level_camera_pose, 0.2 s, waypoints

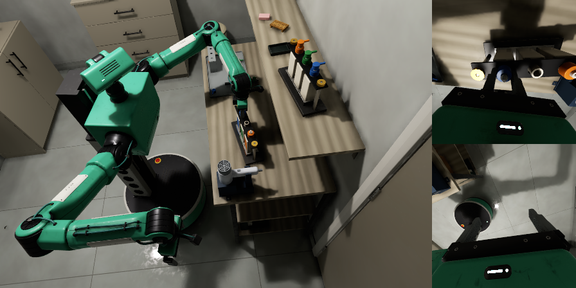R -222 919 234, 0 100 0, -11 0 -99, 110. L 25 1082 921, -1 100 1, 0 1 -100, 32. Base. Camera 1250, -8 82 56, 99 10 0
R445730309500600500489500401110 L506770480499600501500501400032 B500500500

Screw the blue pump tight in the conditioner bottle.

L506771480499600501499501400043
